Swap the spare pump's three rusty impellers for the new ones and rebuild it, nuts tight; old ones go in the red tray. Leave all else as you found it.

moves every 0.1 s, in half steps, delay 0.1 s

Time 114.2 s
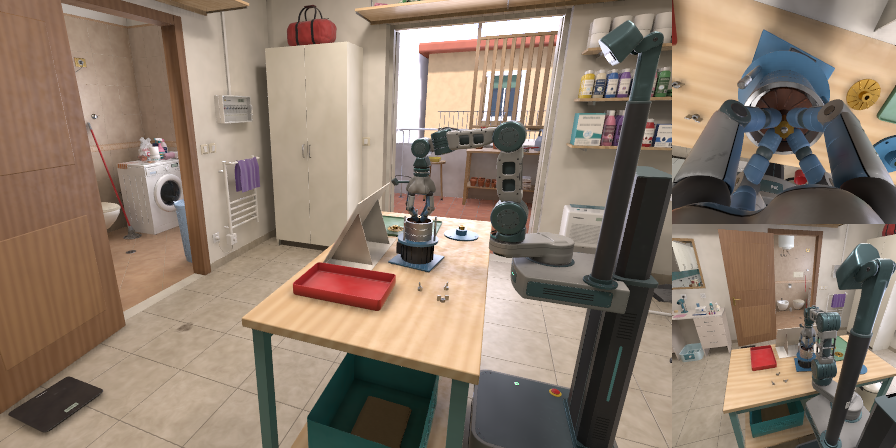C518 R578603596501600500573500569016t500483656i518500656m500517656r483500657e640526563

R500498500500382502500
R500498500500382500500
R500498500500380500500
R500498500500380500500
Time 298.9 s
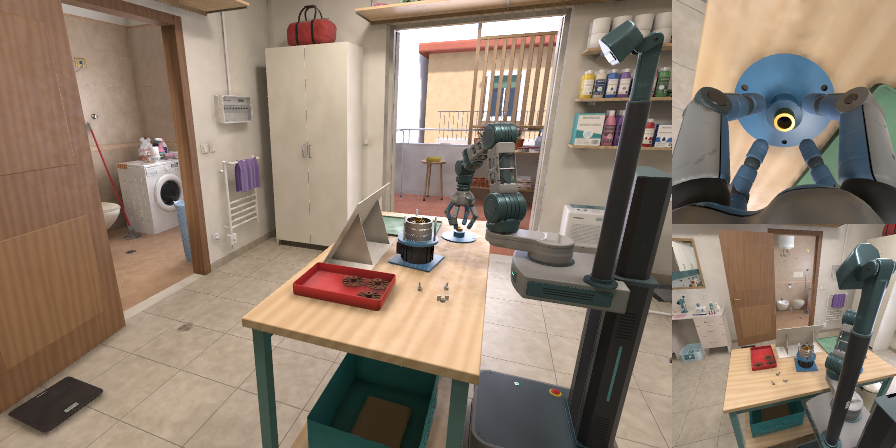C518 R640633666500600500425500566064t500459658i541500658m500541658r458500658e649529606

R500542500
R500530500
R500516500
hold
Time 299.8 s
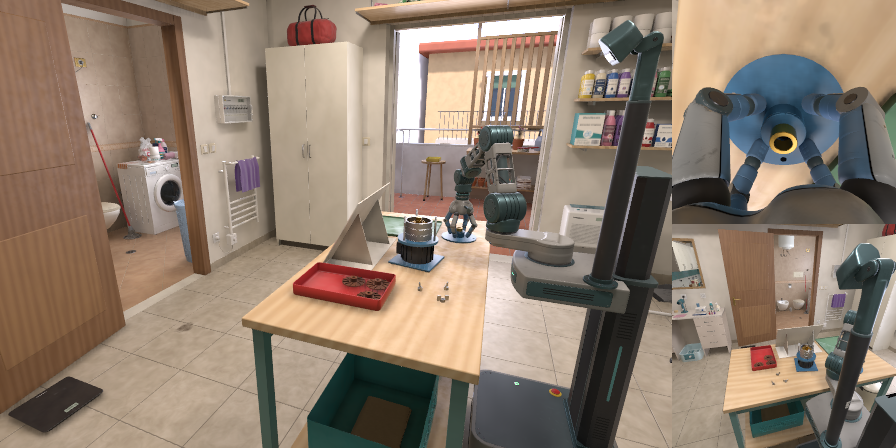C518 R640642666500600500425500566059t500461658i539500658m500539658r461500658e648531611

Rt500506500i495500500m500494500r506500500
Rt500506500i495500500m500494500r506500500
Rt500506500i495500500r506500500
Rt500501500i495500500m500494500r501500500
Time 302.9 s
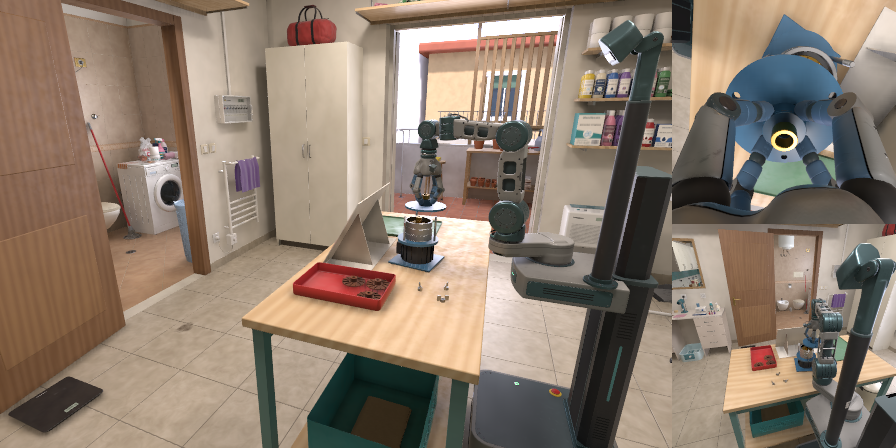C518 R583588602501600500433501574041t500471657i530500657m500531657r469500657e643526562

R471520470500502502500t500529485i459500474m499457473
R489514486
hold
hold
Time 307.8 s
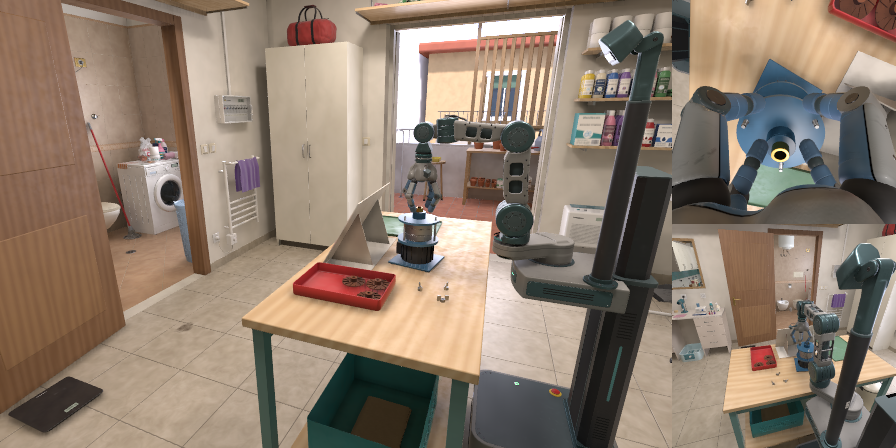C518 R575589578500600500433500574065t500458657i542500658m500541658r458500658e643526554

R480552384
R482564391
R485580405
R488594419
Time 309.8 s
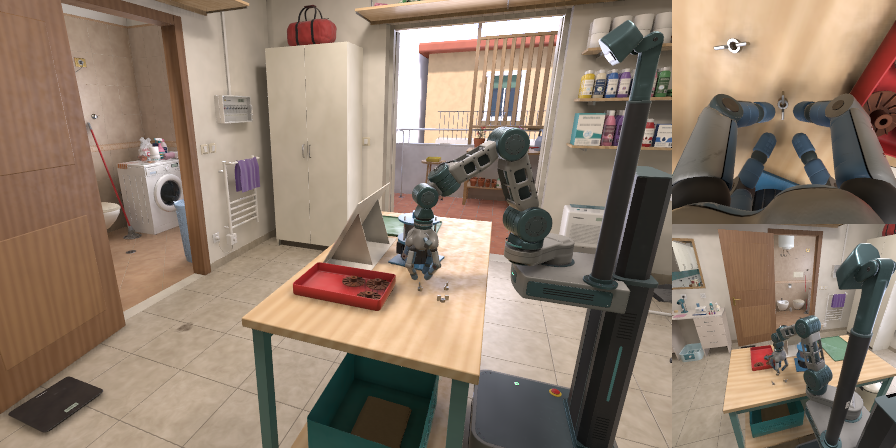C518 R568635537500600500432500573034t500474657i527500657m500527657r474500657e629530540

R501512494i500500502m500501502
R501510496500498500500t500509495i486500493m500485493r515500493
R501510496t500501500i499500500m500499500r500500501
R499512496t500498501i502500501m500502501r498500501
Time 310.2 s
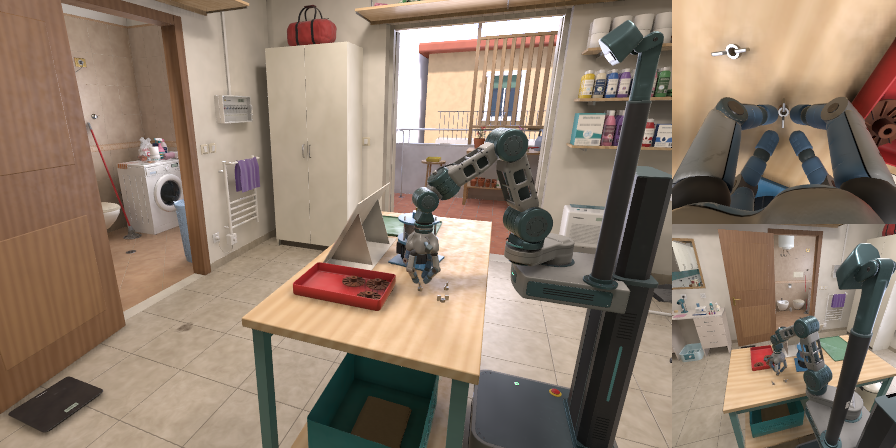C518 R568637535500600500431500572023t500479657i521500656m500521657r480500657e627530539

R500522498
R500530500t500498501
R500532500
R500526502
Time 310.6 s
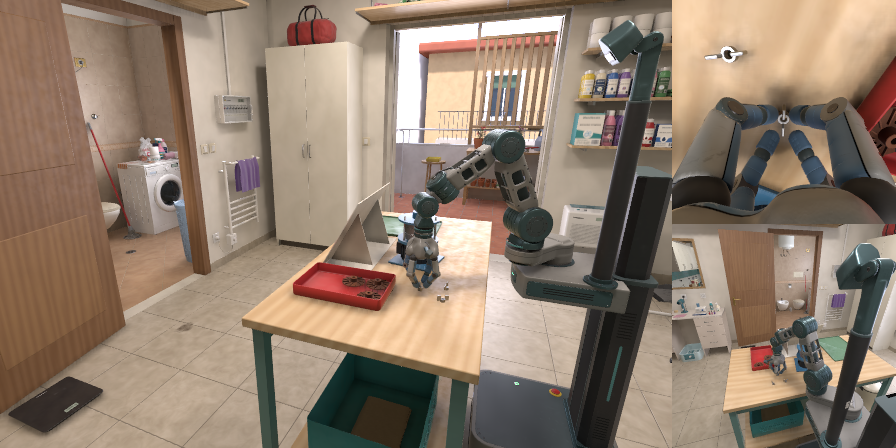C518 R568643535500600500430500572026t500478658i522500657m500522657r478500657e624532539

R500514502
hold
hold
R500502500t500505500i495500500m500495500r505500500
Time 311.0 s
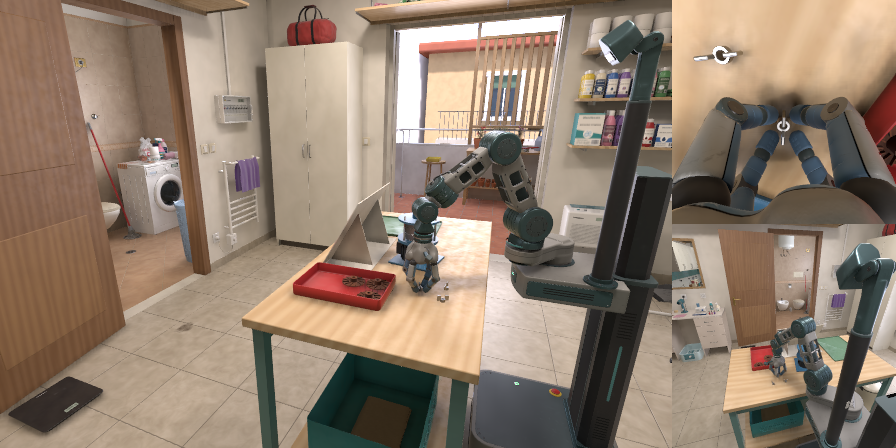C518 R568645535500600500430500572026t500478657i522500657m500522657r478500657e623533539

hold
Rt500505500m500495500r505500500
Rt500505500i495500500m500495500r505500500
Rt500505500i495500500m500495500r505500500
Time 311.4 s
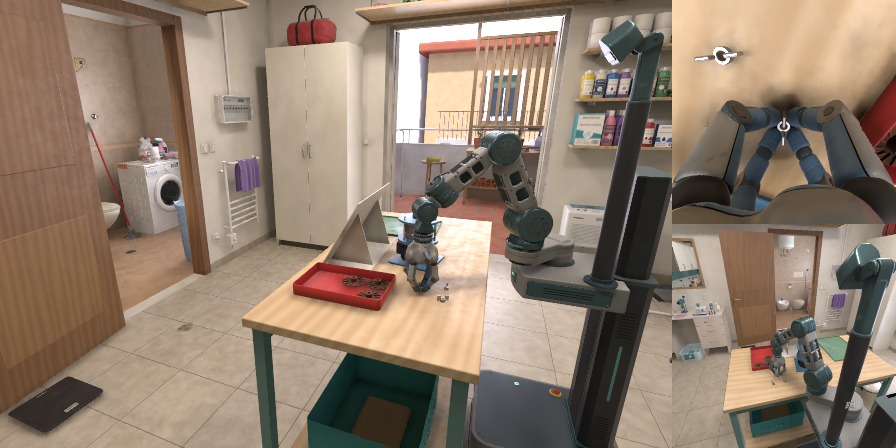C518 R569645534500600500430500572017t500483658i518500657m500518657r483500658e623533539

Rt500505500i495500500m500495500r505500500
Rt500502498i497500498m500497498r504500498
Rt500505496i492500495m500492495r508500495
Rt500508495i488500493m500488493r512500493
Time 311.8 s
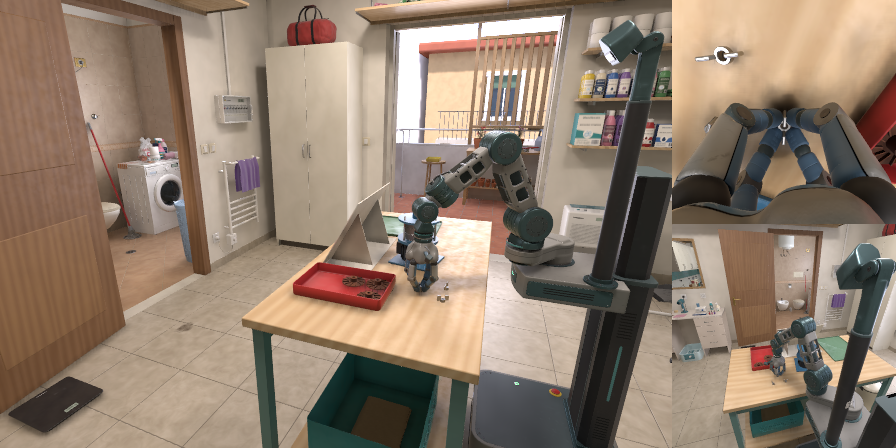C518 R569645535500600500430500572013t500484658i516500658m500516658r485500658e623532539

hold
R500492500
R500472500
R501442504
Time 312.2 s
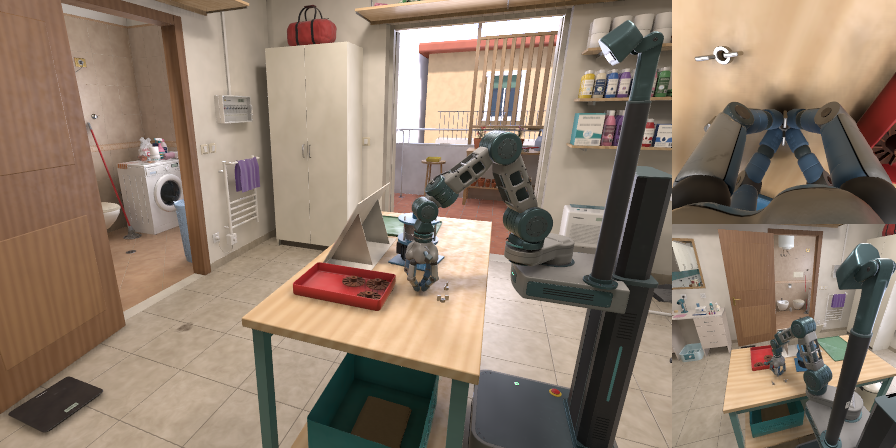C518 R568644535500600500430500572011t500485657i515500657m500515657r485500657e623532539

R502410508t500507497e549480501
R502390518e555480506
R506382534e553482515
R506386554e546486521
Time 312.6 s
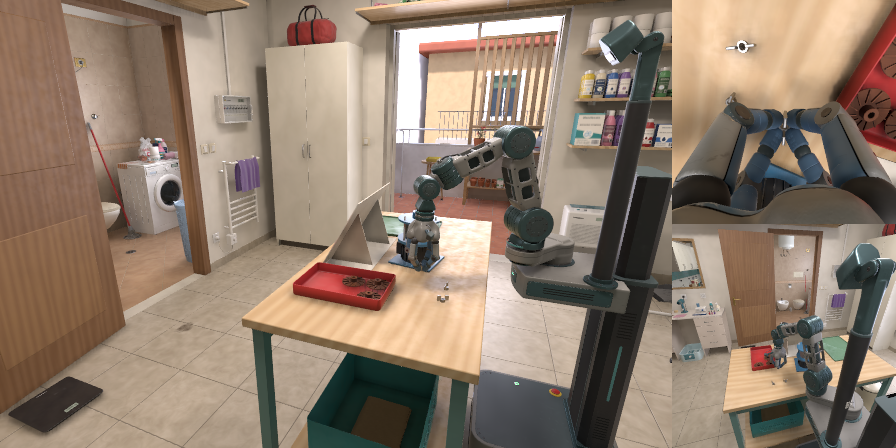C518 R569624537499600500430499572011t500485657i515500657m500515657r485500657e633528540

R508392570500502498500
R511404584
R513416595500502498500
R514428608
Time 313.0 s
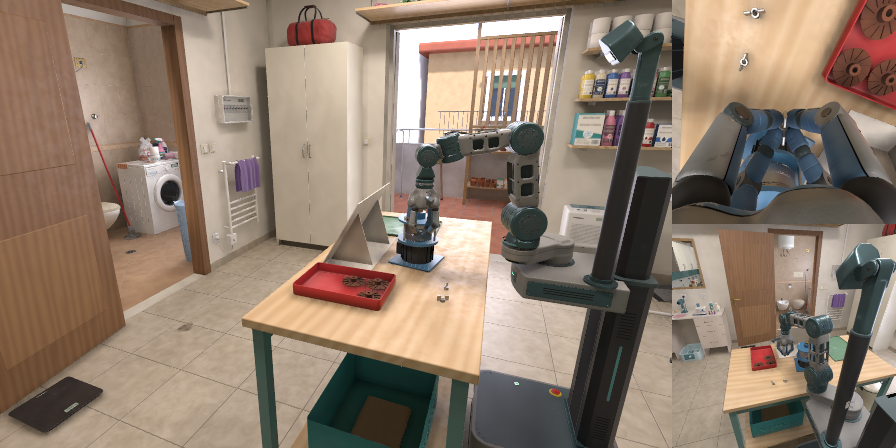C518 R571602552499600500431500572011t500485657i515500657m500515657r485500657e642526545

R515438613
R515450620502502498500
R515462624
R516474626500502500500
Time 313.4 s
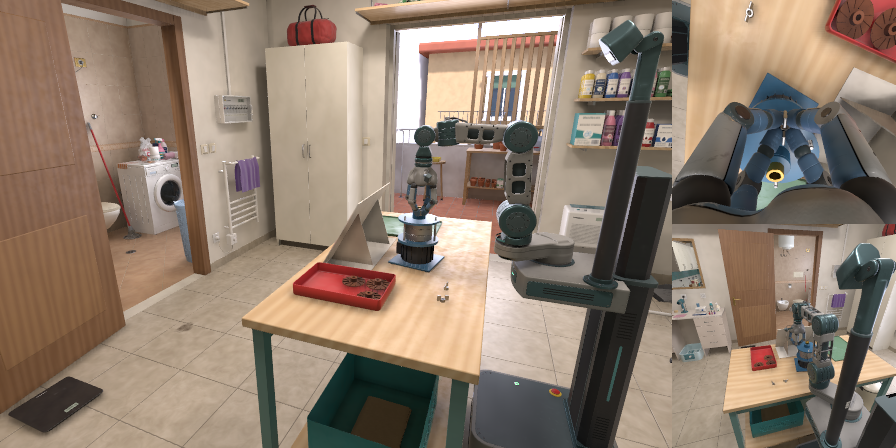C518 R574590577500600500432500573011t500485657i515500657m500515657r485500657e643526553

R516484626500502500500
R517496621
R514510610500502500500
R511524584
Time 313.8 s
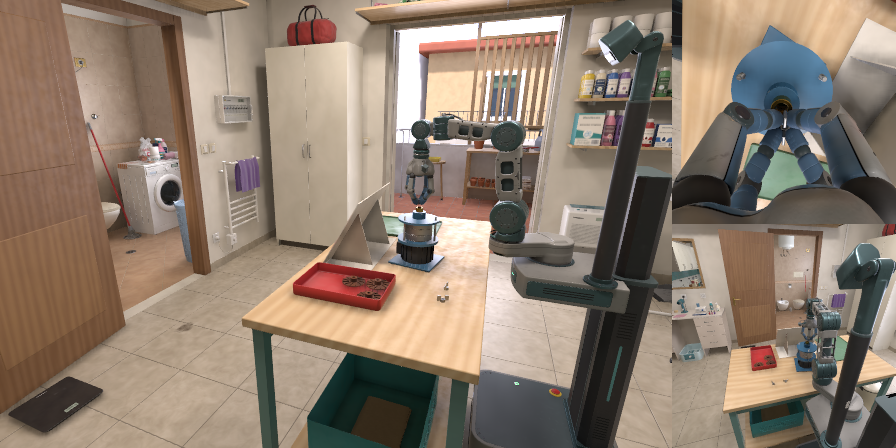C518 R577588603500600499432500574011t500485657i515500657m500515657r485500657e640526564

R507534552502502500500
R503530524
hold
R500504502
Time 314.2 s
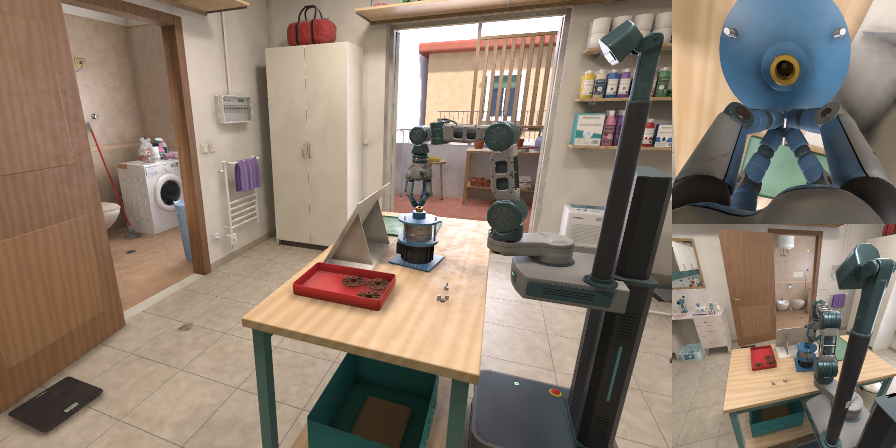C518 R579593613500600500433500574011t500485657i515500657m500515657r485500657e637526570

hold
hold
R500502498
R498506498
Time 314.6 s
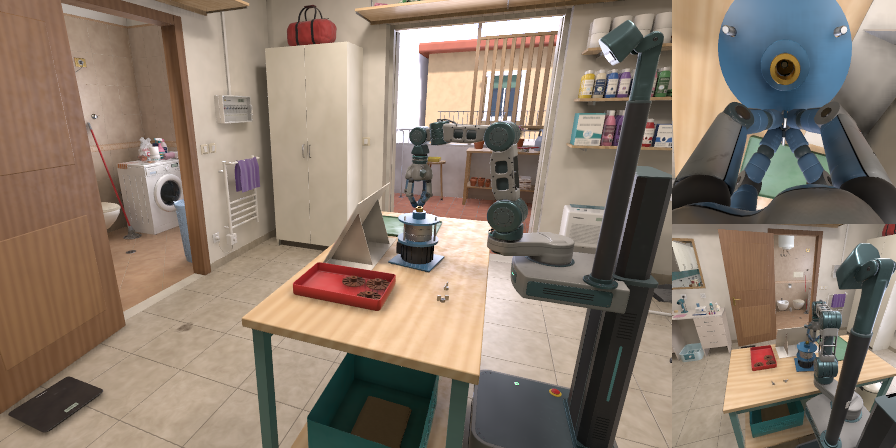C518 R579594613500600500433500574011t500485657i515500657m500515657r485500657e637526570

R498510500
R500510500
R500510500
R500510500
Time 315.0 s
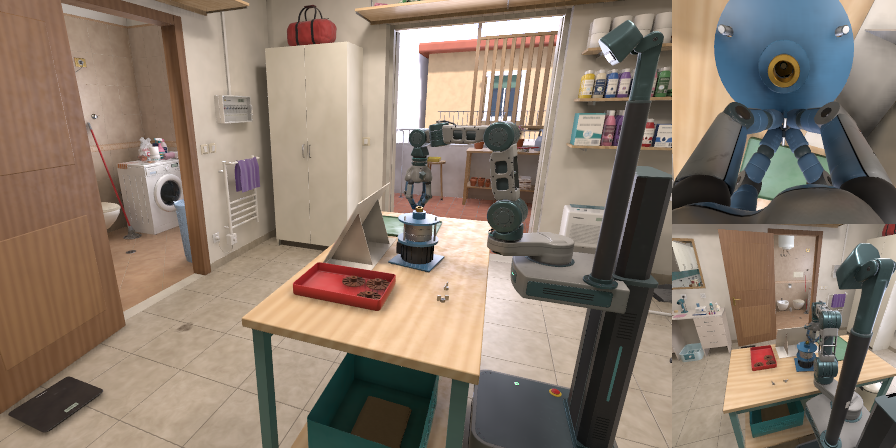C518 R579596613500600500433500574011t500485657i515500657m500515657r485500657e637526570

R500510500
R500510500
R500510500
R500510500
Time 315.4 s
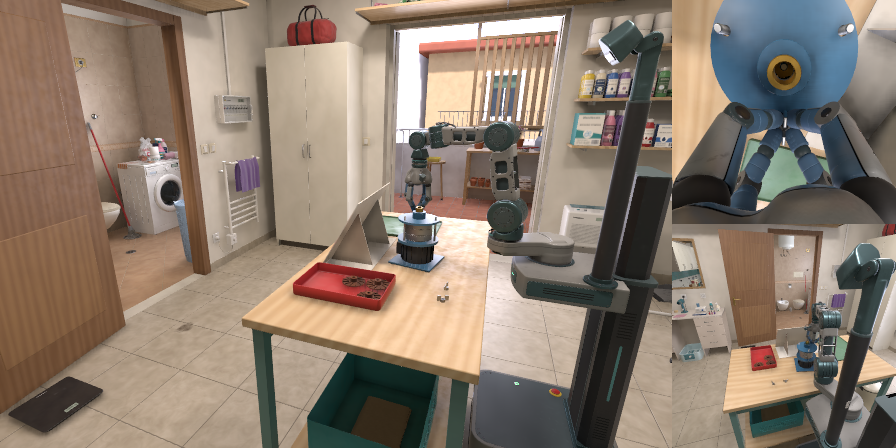C518 R579598613500600500433500574011t500485657i515500657m500515657r485500657e637526570

R500508500
R500504498
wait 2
Rt500504498i493500496m500493496r508500496
Rt500501499i498500499m500498499r502500499
Rt500498500i502500500m500502500r498500500
Rt500496500i504500500m500504500r497500500
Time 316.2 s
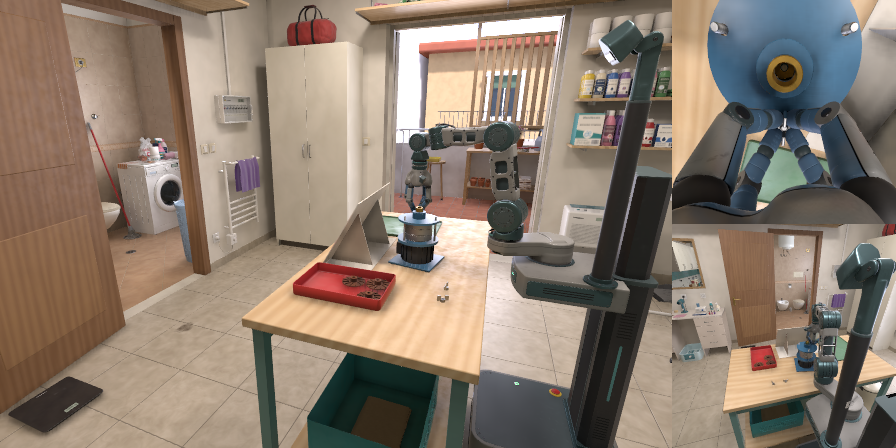C518 R579599613500600500433500574012t500485657i515500657m500516657r485500657e636526570

Rt500494500i506500500m500506500r494500500
R500502500t500494500i506500500m500506500r494500500
Rm500504500
Rr498500500
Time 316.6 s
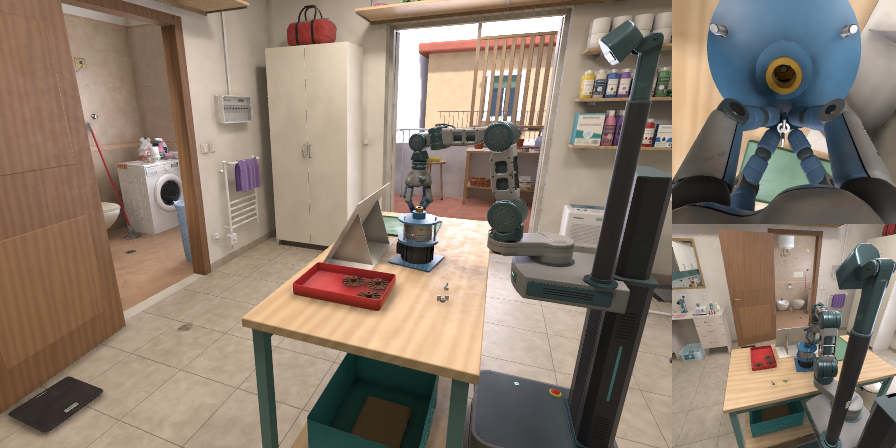C518 R578599613500600500433500574023t500479657i521500657m500521657r479500657e636527570

R500494502
R500476500
R500458498
R502454491500494500500
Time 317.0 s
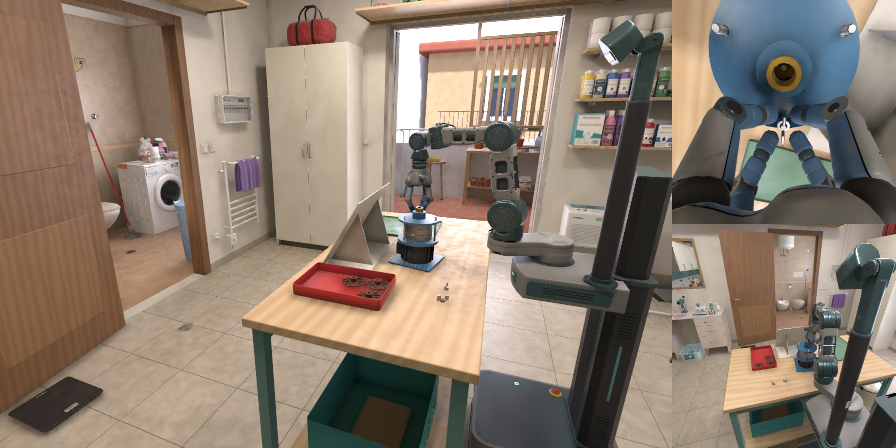C518 R578597613500600500433500574027t500477657i523500657m500523657r477500658e637526570

R503460477500488500500
R504470446500484500500
R507480414500482500500e527496449
R512494389500478500500e537496436
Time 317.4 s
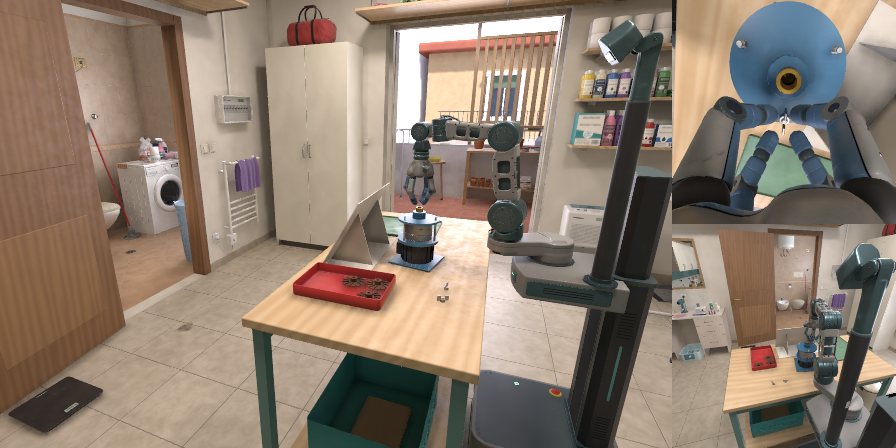C518 R579589607500600500428500569027t500477657i523500657m500523657r477500658e640526567

R514504378500470498500
R516516378498460498500
R514526378498450498500
R514534380500444500500
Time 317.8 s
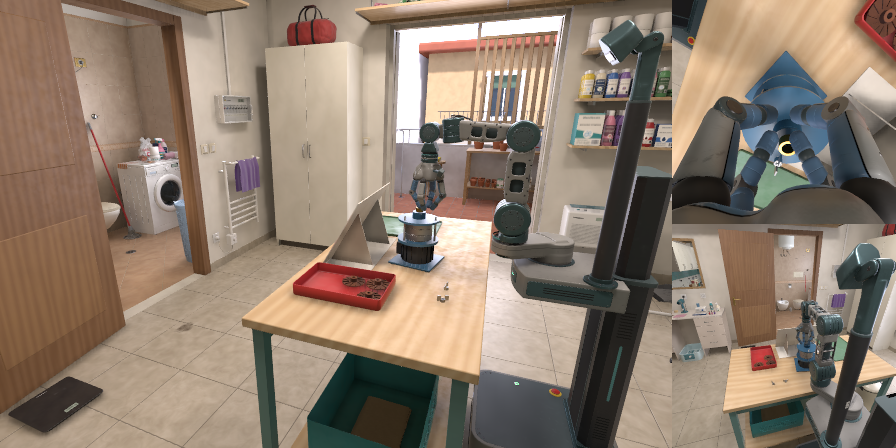C518 R582589582500600500414500552027t500477657i523500657m500523657r477500658e648525554

R513544382500444500500
R512556389498444500500
R512568397498446498500
R510582408498450498500
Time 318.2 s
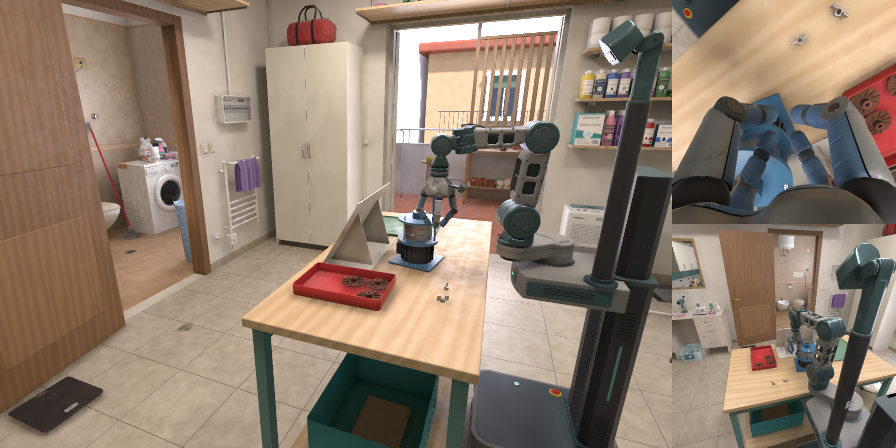C518 R585599557500600500401500513027t500477657i523500657m500523657r477500658e656526548

R509592422498454500500
R508598443498460502500
R506594462500470502500
R501578479500480500500
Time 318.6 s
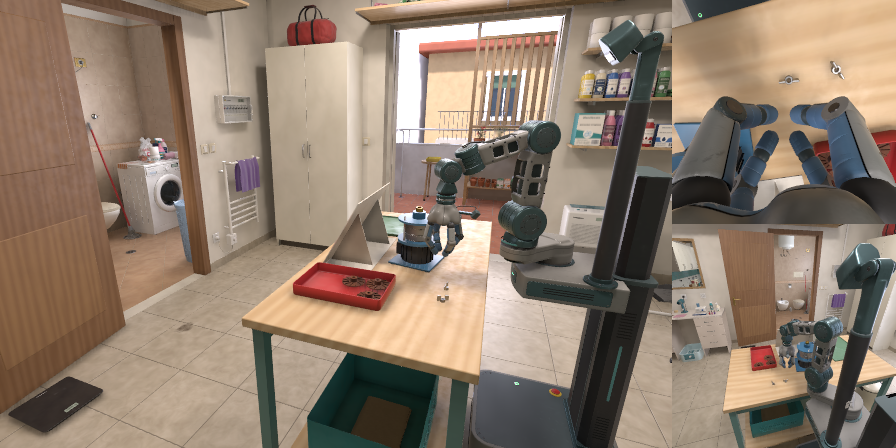C518 R587618540500600500402500478027t500477657i523500657m500523657r477500658e653525545

R500558492498488500500
R500530502498494500500
hold
hold
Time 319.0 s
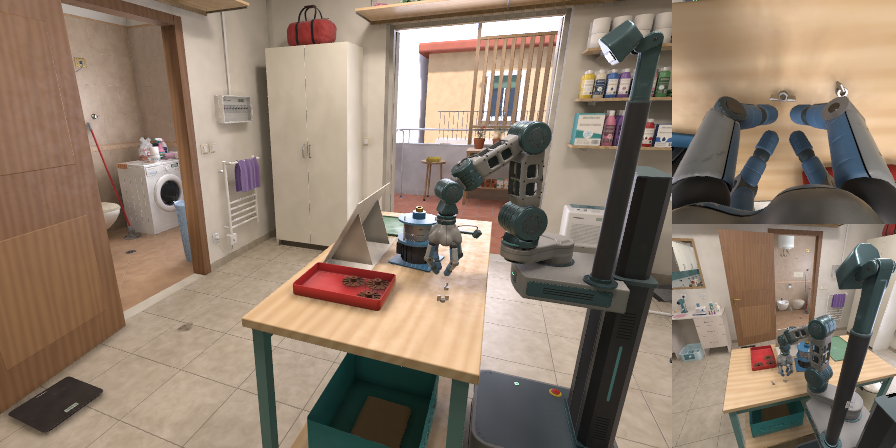C518 R587631537501600500405501468027t500477657i523500657m500523657r477500658e646525545

hold
R509520496500506500500
R519540492500510500500
R519548492500508500500
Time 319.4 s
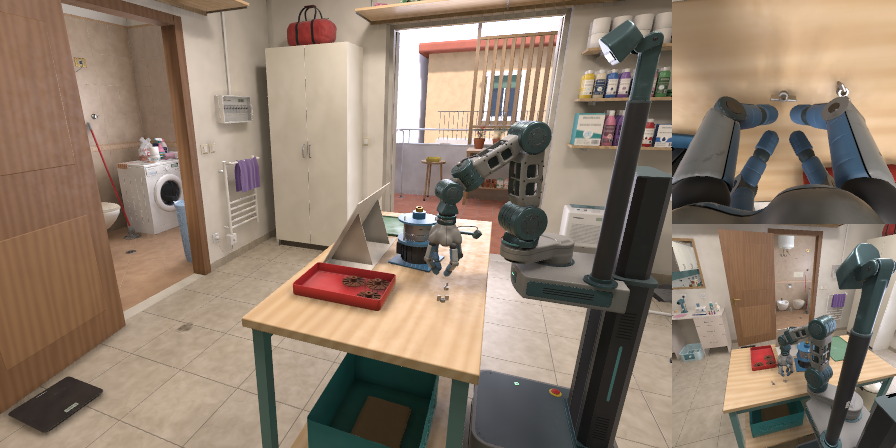C518 R588632537501600500405500469027t500477657i523500657m500523657r477500658e646525544

R513548495500504502500
R506544499
R502536500500502500500
R500520500
